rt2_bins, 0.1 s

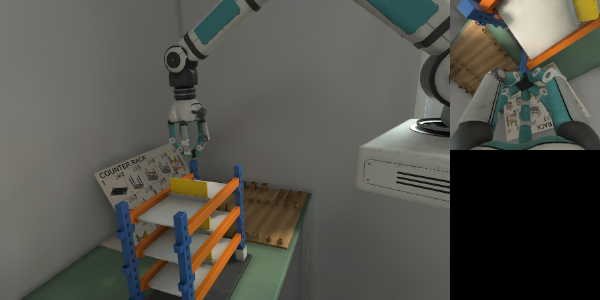R 624 216 1152, -2 -1 -100, 93 37 -2, 16, tips 0 -20 146, 19 -5 146, 7 12 144, -7 12 145, -17 -5 145. Base. Camera -13 699 1368, 69 -67 -26, -71 -71 -5

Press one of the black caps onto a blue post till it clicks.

0 128 128 125 128 128 128 254 128 129 127 128 128 128 129 128 129 128 129 129 128 128 128 128 128 128
